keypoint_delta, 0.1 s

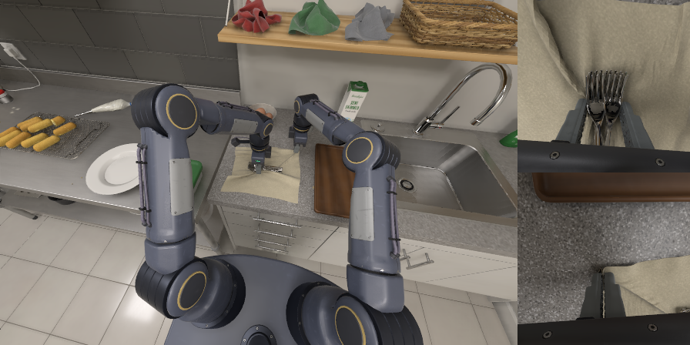R 166 612 575, 0 100 0, -11 0 -99, 2. L 2 620 483, 0 100 0, 10 0 99, 38. Base. Head 11 54. Camera 636, 0 81 59, 100 0 0

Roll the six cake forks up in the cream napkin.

R500500500500500505499500496 L500494500499499495500499506 B500500500
